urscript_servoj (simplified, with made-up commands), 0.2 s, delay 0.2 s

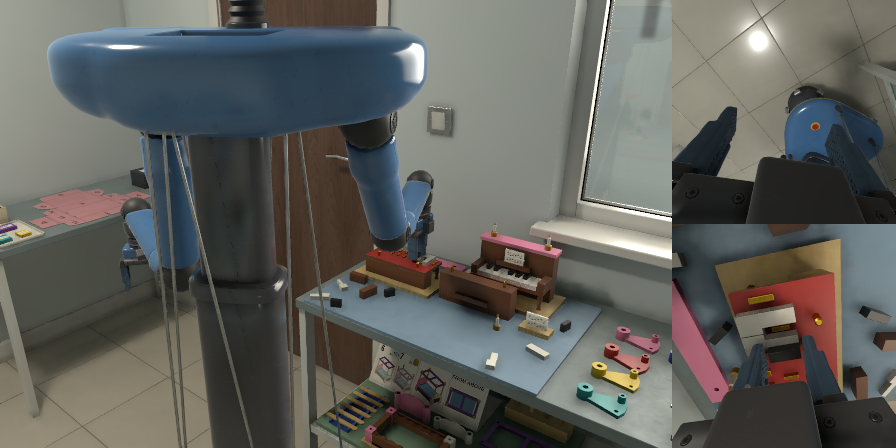R joints 11 25 77 0 -102 109, 577 -312 835, 0 0 -100, -87 50 0, 38. L joints 44 -5 112 0 -107 -27, 310 440 809, 0 0 -100, 30 -95 0, 94. Torso joints 675. Base. Camera -1043 -350 1563, 92 16 -37, 17 -99 -1
right: servoj([0.1910, 0.4424, 1.3430, -0.0003, -1.7878, 1.9004])
right: rq_move(152)
left: servoj([0.7739, -0.0824, 1.9499, 0.0005, -1.8686, -0.4718])
left: rq_move(0)
set_torso([0.675])
set_base([0.000, 0.000, 0.0000])

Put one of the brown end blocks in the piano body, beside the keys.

right: servoj([0.1583, 0.3914, 1.4943, 0.0005, -1.8830, 1.9596])
left: servoj([0.7751, -0.0823, 1.9500, 0.0010, -1.8687, -0.4728])
set_base([0.000, 0.000, 0.0001])
